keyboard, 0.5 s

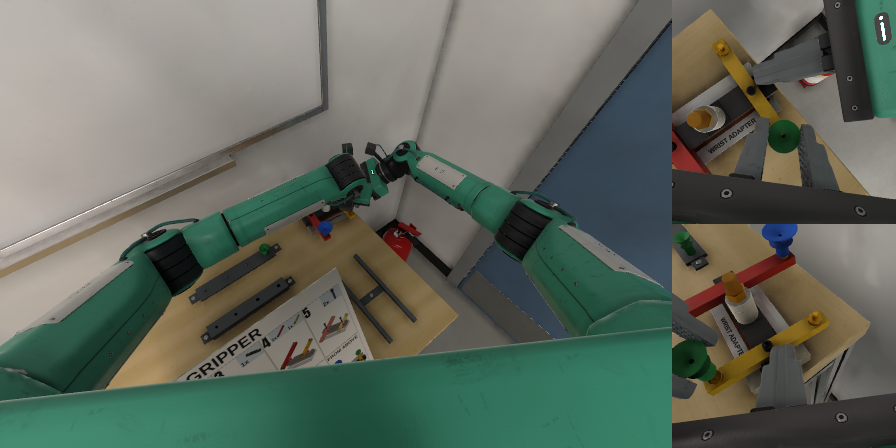R 31 687 592, -79 61 -9, -13 -3 99, 0. L 41 649 530, 11 91 40, 98 -2 -22, 26. Base. Camera 743, 0 82 58, 100 0 0

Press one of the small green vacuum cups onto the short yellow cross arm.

L> a1 f8 x10
